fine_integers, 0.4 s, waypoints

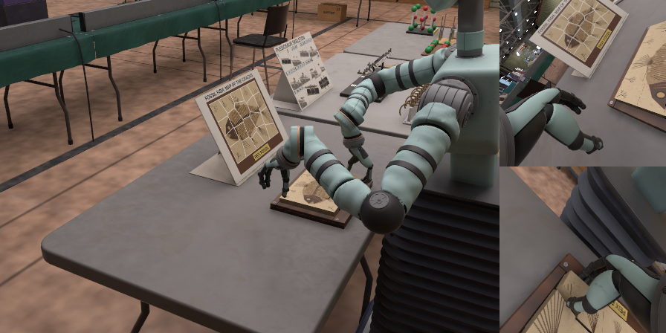R 310 10 39, 31 -1 -95, -95 6 -31, 33, tips 12 15 105, 17 60 105, 3 61 106. L 451 303 102, 0 -1 -100, -94 34 0, 55, tips 12 -5 104, 18 -73 106, 3 -73 105. Base. Camera -55 1443 771, 41 -80 -44, -88 -47 2
31029,982,3895,-19840,21144,-3206,3268,1215,1550,10455,1732,6009,10549,297,6145,10580,45067,30297,10180,17982,-25701,64,5524,1222,-525,10443,1775,-7322,10550,330,-7296,10487,0,0,0

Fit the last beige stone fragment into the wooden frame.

31032,966,3908,-19850,21160,-3191,3871,1320,1244,10482,1731,6233,10551,298,6370,10584,45069,30277,10187,17986,-25707,50,5538,1229,-491,10445,1771,-7259,10547,329,-7345,10475,2,-23,-1
